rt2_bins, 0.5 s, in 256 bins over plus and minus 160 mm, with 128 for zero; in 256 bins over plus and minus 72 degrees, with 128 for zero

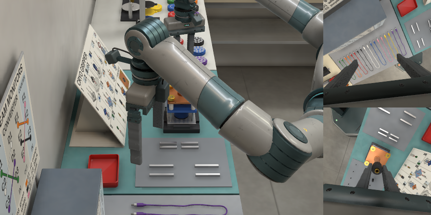R 569 -80 1040, -1 0 -100, 80 60 -1, 32. L 451 560 1212, 0 0 -100, 0 -100 0, 128. Base. Camera 105 1450 1979, 27 -77 -58, -94 -34 1

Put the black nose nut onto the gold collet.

0 128 128 123 128 128 121 216 128 128 128 128 128 128 0 128 128 128
